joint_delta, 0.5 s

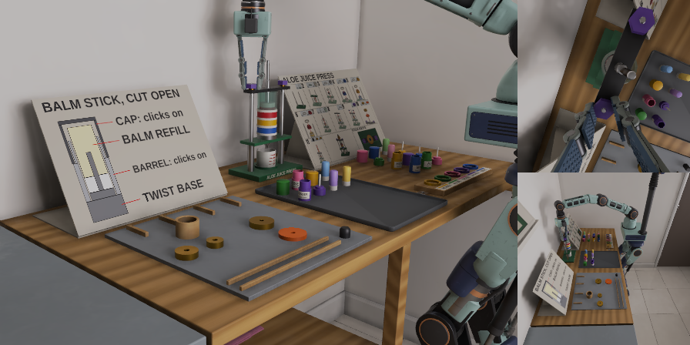R joints -21 59 6 37 -5 83 77, 657 265 268, 0 1 -100, -80 -60 -1, 27. Torso joints 384. Base. Camera -426 1430 441, 65 -72 -26, -74 -67 1

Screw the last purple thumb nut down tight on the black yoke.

R476496423506567495965495 B500500500
